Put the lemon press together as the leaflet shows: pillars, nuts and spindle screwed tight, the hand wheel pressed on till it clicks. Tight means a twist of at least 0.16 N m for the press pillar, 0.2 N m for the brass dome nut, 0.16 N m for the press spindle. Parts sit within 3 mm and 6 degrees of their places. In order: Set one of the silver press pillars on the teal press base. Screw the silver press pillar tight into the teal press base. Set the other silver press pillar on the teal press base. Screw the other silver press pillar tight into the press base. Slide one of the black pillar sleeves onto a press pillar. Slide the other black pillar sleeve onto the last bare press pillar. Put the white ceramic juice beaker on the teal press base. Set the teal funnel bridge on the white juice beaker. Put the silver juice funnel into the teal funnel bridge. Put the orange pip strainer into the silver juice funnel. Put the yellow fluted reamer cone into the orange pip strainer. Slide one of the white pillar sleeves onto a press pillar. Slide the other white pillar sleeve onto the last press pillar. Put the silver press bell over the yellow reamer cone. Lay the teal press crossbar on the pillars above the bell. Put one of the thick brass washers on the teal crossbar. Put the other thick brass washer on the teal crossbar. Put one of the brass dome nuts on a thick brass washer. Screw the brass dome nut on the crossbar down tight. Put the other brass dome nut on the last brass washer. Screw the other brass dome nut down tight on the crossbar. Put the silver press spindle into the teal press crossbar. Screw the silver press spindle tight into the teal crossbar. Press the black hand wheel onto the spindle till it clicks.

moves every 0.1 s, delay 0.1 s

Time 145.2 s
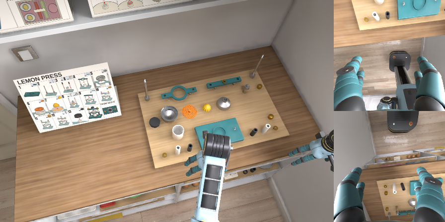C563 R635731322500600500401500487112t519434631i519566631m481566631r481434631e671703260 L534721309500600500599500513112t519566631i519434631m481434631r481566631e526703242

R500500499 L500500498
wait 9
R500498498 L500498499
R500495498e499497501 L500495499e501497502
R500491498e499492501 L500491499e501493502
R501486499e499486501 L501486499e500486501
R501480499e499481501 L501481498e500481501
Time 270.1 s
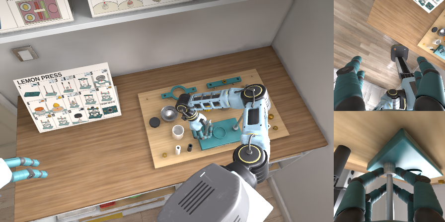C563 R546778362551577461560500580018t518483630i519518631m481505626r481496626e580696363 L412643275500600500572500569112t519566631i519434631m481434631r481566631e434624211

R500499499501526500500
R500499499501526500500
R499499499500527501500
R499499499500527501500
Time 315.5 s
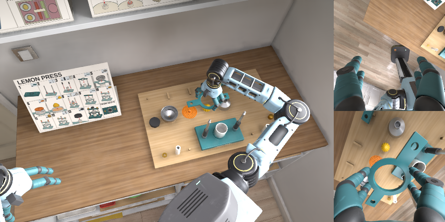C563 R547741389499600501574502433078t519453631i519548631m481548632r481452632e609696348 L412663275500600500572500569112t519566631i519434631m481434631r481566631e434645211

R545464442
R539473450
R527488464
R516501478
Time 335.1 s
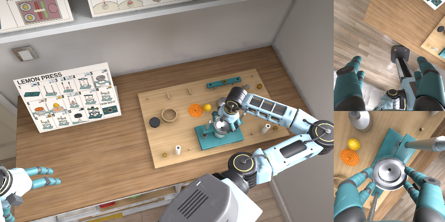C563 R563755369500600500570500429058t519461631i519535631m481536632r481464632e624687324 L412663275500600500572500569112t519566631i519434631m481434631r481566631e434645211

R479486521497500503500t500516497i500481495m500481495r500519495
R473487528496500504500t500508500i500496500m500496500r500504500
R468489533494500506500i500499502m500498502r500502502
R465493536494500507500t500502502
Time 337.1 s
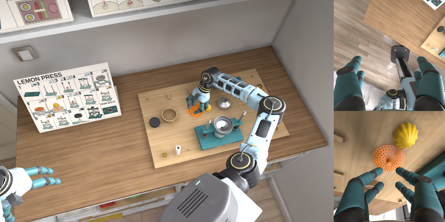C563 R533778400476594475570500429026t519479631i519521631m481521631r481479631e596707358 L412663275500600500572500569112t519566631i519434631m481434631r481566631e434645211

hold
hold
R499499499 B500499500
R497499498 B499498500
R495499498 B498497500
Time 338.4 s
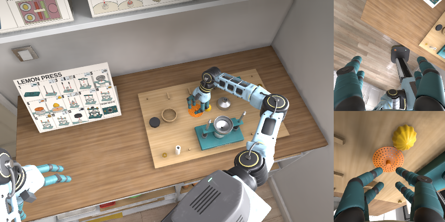C563 R534779400476594476570500429026t519479631i519521631m481521631r481479631e600708361 L419663277500600500572500569112t519566631i519434631m481434631r481566631e440645213

R481499494e489501506 B492487500
R480499494 B492486500
R478499494 B492486501
R478499494 B492485501
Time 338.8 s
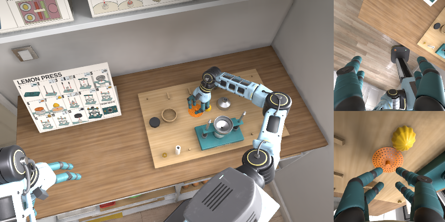C563 R535779400476594476570500429026t519479631i519521631m481521631r481479631e604709364 L426663278500600500572500569112t519566631i519434631m481434631r481566631e447645214

R478500494 B491485500
R478499494 B491485500
R478499494 B492486500
R478499493 B492486500
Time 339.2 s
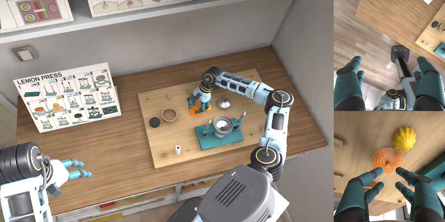C563 R535779400476594476570500429026t519479631i519521631m481521631r481479631e607710367 L433663280500600500572500569112t519566631i519434631m481434631r481566631e454645216

R478499493 B492486500
R479499494 B492486500
R480499494 B492487500
R482499495 B493487500
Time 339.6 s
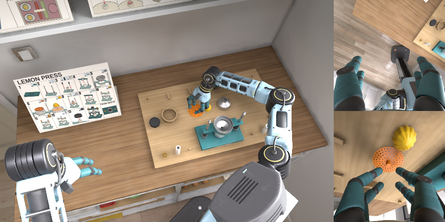C563 R534779400476594476570500429026t519479631i519521631m481521631r481479631e609711370 L439663282500600500572500569112t519566631i519434631m481434631r481566631e460645218

R483499494 B493488501
R484499495 B494490501
R485500495 B495491500
R486499495 B496492500
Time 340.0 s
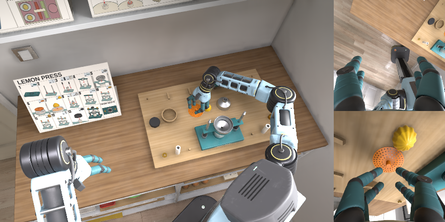C563 R534779400476594475571500429026t519479631i519521631m481521631r481479631e611712372 L445663283500600500572500569112t519566631i519434631m481434631r481566631e466645219

R488499496 B496493500
R491499497 B496494500
R493499497 B497496500
B498497500
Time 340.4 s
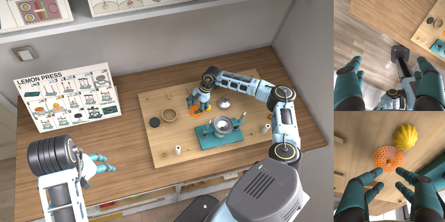C563 R534779400476594476570500429026t519479631i519521631m481521631r481479631e612713374 L447663284500600500572500569112t519566631i519434631m481434631r481566631e469645220

R497499498
hold
hold
hold
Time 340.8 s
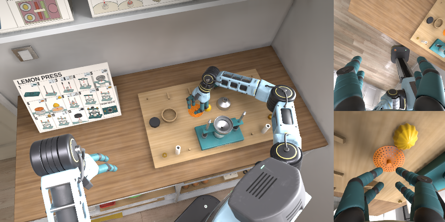C563 R533779400476594476570500429026t519479631i519521631m481521631r481479631e612713374 L448663284500600500572500569112t519566631i519434631m481434631r481566631e470645220

hold
R500507498
R499514498
R499519498
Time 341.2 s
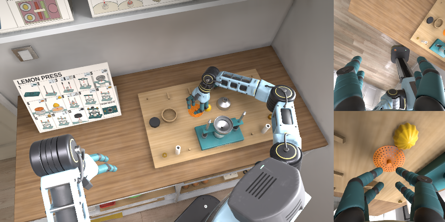C563 R533780400476594476570500429026t519479631i519521631m481521631r481479631e612713374 L448663284500600500572500569112t519566631i519434631m481434631r481566631e470645220

R499518499
hold
R500506499
hold
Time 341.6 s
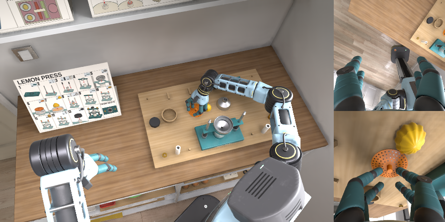C563 R533785400476594475570500429026t519479631i519521631m481521631r481479631e610715374 L448663284500600500572500569112t519566631i519434631m481434631r481566631e470645220

Rt500505500i500496500m500495500r500504500
hold
Rt500505500i500496500m500495500r500504500
Rt500505500i500496500m500495500r500504500
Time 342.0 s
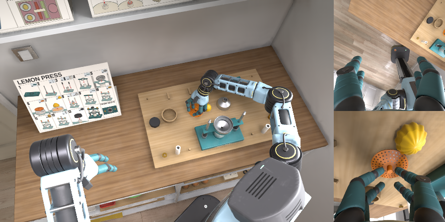C563 R533785400476594476570500429019t519483631i519518631m481517631r481482631e610716374 L448663284500600500572500569112t519566631i519434631m481434631r481566631e470645220

Rt500505500i500496500m500495500r500504500
Rt500505500i500496500m500495500r500504500
R501500499i500495500m500496500r500504500
Rt500501500i500499500m500499500r500501500
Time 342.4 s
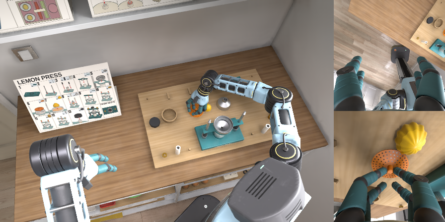C563 R533785400476594476570500429010t519488631i519515631m481512631r481487631e610716374 L448663284500600500572500569112t519566631i519434631m481434631r481566631e470645220

Rt500504498i500493497m500494497r500506498
Rt500508496i500487494m500488494r500511495
Rt500511495i500483493m500485493r500515493
Ri500484493
Rt500511496i500483493m500489495r500511495
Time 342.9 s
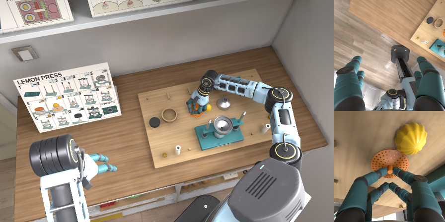C563 R533785400476594476570500429006t519490630i519513630m481505628r481493628e610716374 L448663284500600500572500569112t519566631i519434631m481434631r481566631e470645220

Rt500511495i500483492
Rm500489494r500512494
Rt500511495i500482492
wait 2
R500486498
R501470498
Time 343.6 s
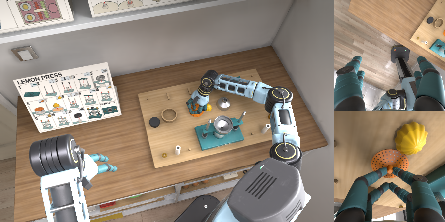C563 R533785400476594476570500429006t519490630i519512630m481505628r481493629e610716374 L448663284500600500572500569112t519566631i519434631m481434631r481566631e470645220

R504449494
R509435489
R516427480
R523426471
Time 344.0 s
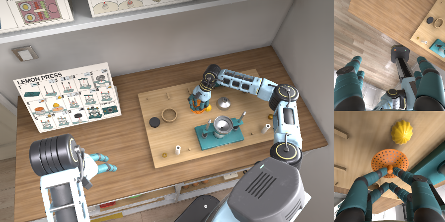C563 R534771398475594476570500429006t519490630i519512630m481505628r481493629e614712374 L448663284500600500572500569112t519566631i519434631m481434631r481566631e470645220

R530432461
R537440452
R543452444
R547465439
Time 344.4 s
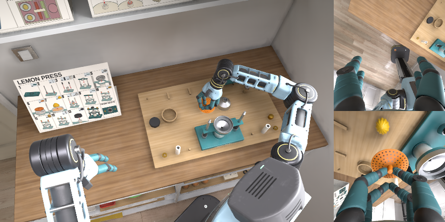C563 R543750387475594477570501429006t519490630i519512630m481505628r481493629e626704371 L448663284500600500572500569112t519566631i519434631m481434631r481566631e470645220

R546482440
R542498445
R530512459
R518520475
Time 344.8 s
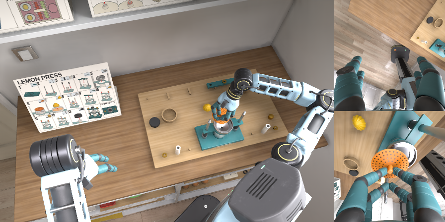C563 R557744370475594477570501429006t519490630i519512630m481505628r481493629e642698360 L448663283500600500572500569112t519566631i519434631m481434631r481566631e470645220

R509518488
hold
R502505497
hold
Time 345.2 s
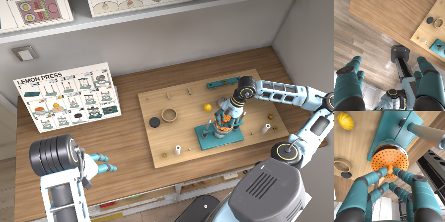C563 R560750366476594476570500429006t519490630i519512630m481505628r481493629e647696356 L448663284500600500572500569112t519566631i519434631m481434631r481566631e470645220

hold
hold
hold
hold
hold
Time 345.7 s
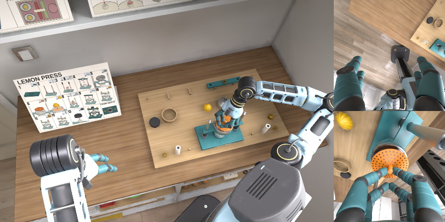C563 R560750365476594476570500429006t519490630i519512630m481505628r481493629e647696356 L448663284500600500572500569112t519566631i519434631m481434631r481566631e470645220

R499504500
R498508500
R498511500
R499513499
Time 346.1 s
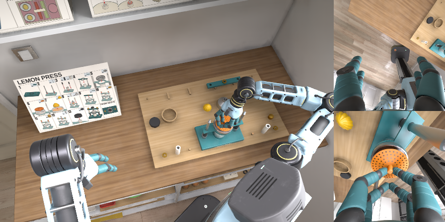C563 R560751366476594476570500429006t519490630i519512630m481505628r481493629e646696356 L448663284500600500572500569112t519566631i519434631m481434631r481566631e470645220

R500513498
R500513498
hold
R500505499
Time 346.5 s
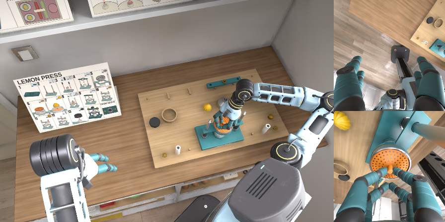C563 R560755366476594476570500429006t519490630i519512630m481505628r481493629e646697356 L448663284500600500572500569112t519566631i519434631m481434631r481566631e470645220

hold
hold
hold
hold
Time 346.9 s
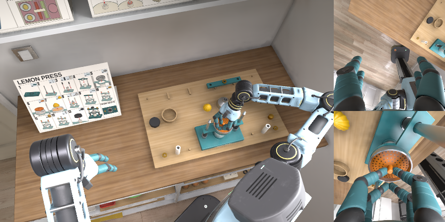C563 R559756366476594476570500429006t519490630i519512630m481505628r481493629e646697357 L448663284500600500572500569112t519566631i519434631m481434631r481566631e470645220

Rt500506498i500490496m500494497r500506497
R501499499500499500500t500501500i500501500m500501500r500501500
Rt500498500i500502500m500502500r500498500
R500498499t500499500i500501500m500501500r500499500
R500489499t500498500i500501500m500502500r500498500
R500478501500501500500t500496500i500503500m500504500r500496500
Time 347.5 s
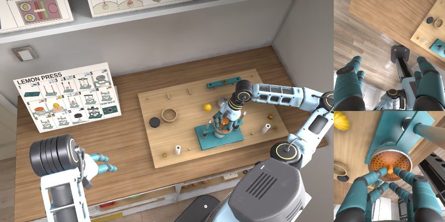C563 R560756366476594475571500430010t519489631i519515631m481507628r481492629e646697357 L448663284500600500572500569112t519566631i519434631m481434631r481566631e470645220

R498473510501501499500t500483500i500516500m500519502r500482501
R496474522502501498500i500514500m500520502r500482502
R491484540505500495500t500488500r500485502
R488495556508500492500t500495500m500509501r500492501
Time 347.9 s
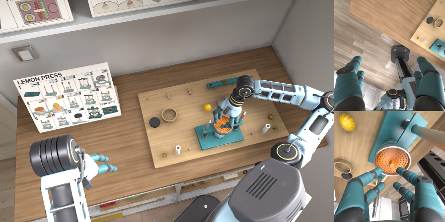C563 R559750368476594476570500429034t519475631i519525631m481520630r481479630e645697357 L448663283500600500572500569112t519566631i519434631m481434631r481566631e470645220

R486510566510500490500r500495500
R485522570511500489500e456516531
R486536566512500488500m500502500
R487546560513500488500
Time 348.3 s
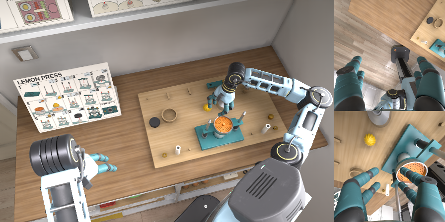C563 R555751387485597484571499429042t519471631i519529631m481528631r481471631e634702366 L448663284500600500572500569112t519566631i519434631m481434631r481566631e470645220

R490556547513500489500
R492561534512500490500
R496557520
R498547510
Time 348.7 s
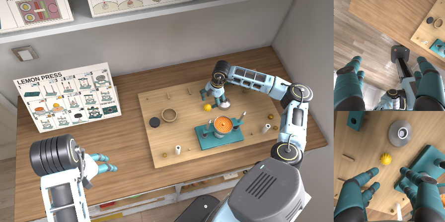C563 R551766404496600494570499429043t519471631i519530631m481530631r481470631e622707372 L448663284500600500572500569112t519566631i519434631m481434631r481566631e470645220

R500530503
hold
R501506499
hold
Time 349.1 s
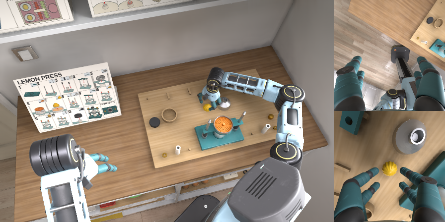C563 R551778406500600499570499429043t519471631i519530631m481530631r481470631e619710373 L448663284500600500572500569112t519566631i519434631m481434631r481566631e470645220

hold
hold
hold
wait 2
R501506499501500499500
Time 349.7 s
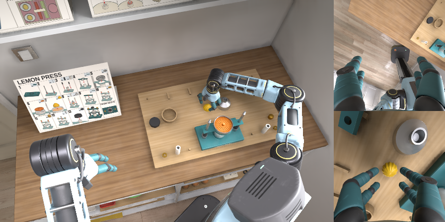C563 R551778406500600499571500429043t519471631i519530631m481530631r481470631e619711373 L448663284500600500572500569112t519566631i519434631m481434631r481566631e470645220

R502513499
R502519499
R502521499
R501520499
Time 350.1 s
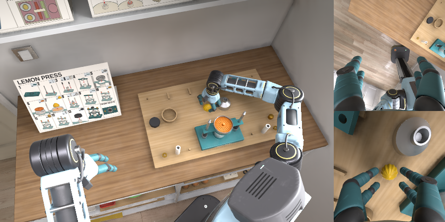C563 R551782407500600500570500429043t519471631i519530631m481530631r481470631e618711373 L448663284500600500572500569112t519566631i519434631m481434631r481566631e470645220

R500516499
R500510499
hold
hold
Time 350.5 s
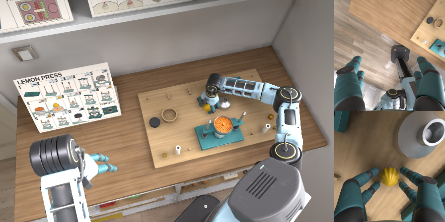C563 R551787407500600500571500429043t519471631i519530631m481530631r481470631e617713373 L448663284500600500572500569112t519566631i519434631m481434631r481566631e470645220

Rt500505500i500495500m500495500r500504500
hold
Rr500504500
Rt500505500i500495500m500495500r500504500
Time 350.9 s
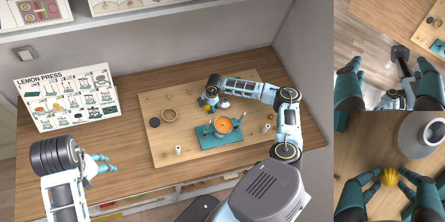C563 R551788407500600500571500429035t519475631i519526631m481526631r481473631e617713373 L448663284500600500572500569112t519566631i519434631m481434631r481566631e470645220

Ri500495500m500495500r500504500
Rt500504500i500495500r500504500
Rt500504500i500495500m500495500r500504500
Rt500499500i500495500m500500501r500504500
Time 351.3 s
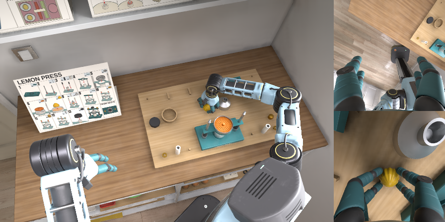C563 R551788407500600500571500429026t519479631i519521631m481522631r481477631e617713373 L448663284500600500572500569112t519566631i519434631m481434631r481566631e470645220

Rt500499500i500501500r500504500
Rt500504499i500495498m500494498r500505499
Rt500511497i500486495m500485495r500513496
Rt500512497i500483494m500483494r500516495
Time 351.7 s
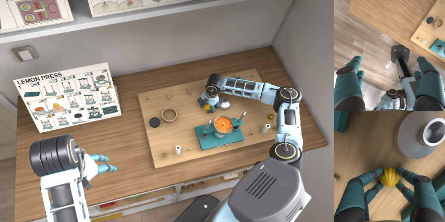C563 R551788407500600500571500429024t519480631i519520631m481521631r481479631e617713373 L448663284500600500572500569112t519566631i519434631m481434631r481566631e470645220

Rr500515494
Rt500509497
hold
Rr500514495
hold
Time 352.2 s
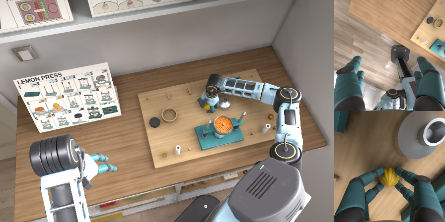C563 R551788407500600500571500429020t519482630i519519631m481519631r481480630e617713373 L448663284500600500572500569112t519566631i519434631m481434631r481566631e470645220

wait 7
R500487499
R501472498
R502452494
R503438488t499509497i500484494m500484494r500515495
R507430478t499511496i500482493m500482493r500518493
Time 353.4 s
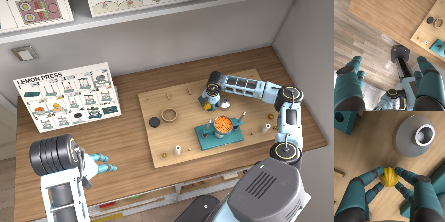C563 R551781406500600500571500429020t519482630i519519631m481519631r481480630e619711372 L448663284500600500572500569112t519566631i519434631m481434631r481566631e470645220

R510428468t499512495i500479491m500480491r500520492
R514433455499500500500t499513495m501479491r501521491
R517442445
R520454435
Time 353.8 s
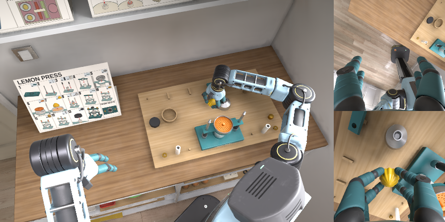C563 R554760398499600501570501429019t519482630i519518630m481519630r481481630e626705370 L448663284500600500572500569112t519566631i519434631m481434631r481566631e470645220

R521466430
R521480433
R518492441
R513504459
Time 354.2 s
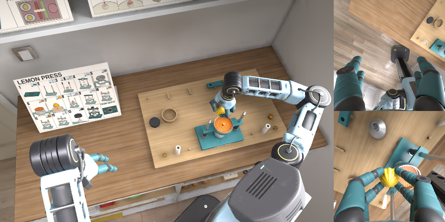C563 R560748379499600501571501429019t519482630i519518630m481519630r481481630e636700365 L448663284500600500572500569112t519566631i519434631m481434631r481566631e470645220

R507513475
R504513488
hold
hold
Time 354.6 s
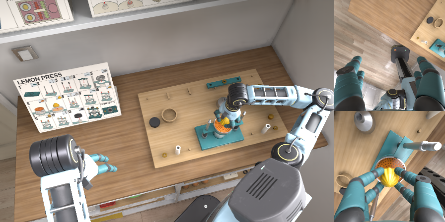C563 R563750369500600500570500429019t519482630i519518630m481519630r481481630e639699362 L448663284500600500572500569112t519566631i519434631m481434631r481566631e470645220

hold
hold
hold
hold
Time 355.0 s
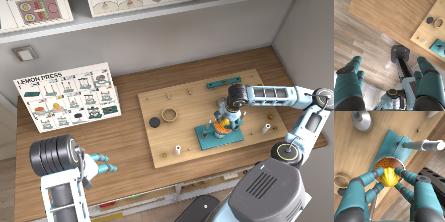C563 R564751368500600500571500429019t519482630i519518630m481519630r481481630e640699362 L448663284500600500572500569112t519566631i519434631m481434631r481566631e470645220

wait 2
R500504499
R499508498
R499512498
R500514498
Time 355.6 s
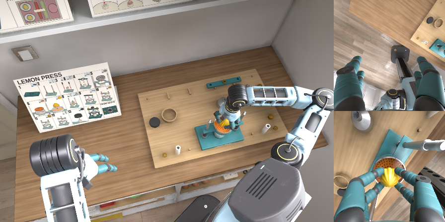C563 R563752368500600500570500429019t519482630i519518630m481519630r481481630e640699362 L448663284500600500572500569112t519566631i519434631m481434631r481566631e470645220

R500515499
R500514499
R501510499
hold
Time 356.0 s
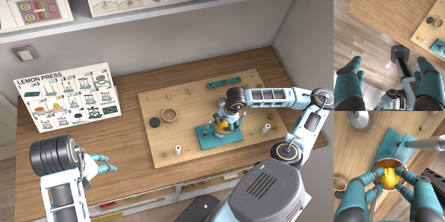C563 R563757368500600500570500429019t519482630i519518630m481519630r481481630e639700362 L448663284500600500572500569112t519566631i519434631m481434631r481566631e470645220

hold
Ri501479491m501480492r501520492
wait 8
R500500499e500499500
Ri501479491m501480492r501521492e500499500
